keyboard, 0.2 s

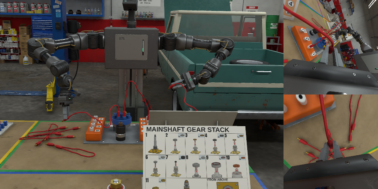R -423 576 1590, 6 97 -25, -12 -24 -96, 15. L 203 411 1726, -93 22 -31, -35 -78 52, 15. Base. Camera 697, 1 26 96, 100 -2 0

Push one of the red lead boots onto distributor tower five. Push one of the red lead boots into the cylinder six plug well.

R> d19 r7 w7 k2 e2 l8 x15 L> a42 f20 w25 k14 e2 l5 x15
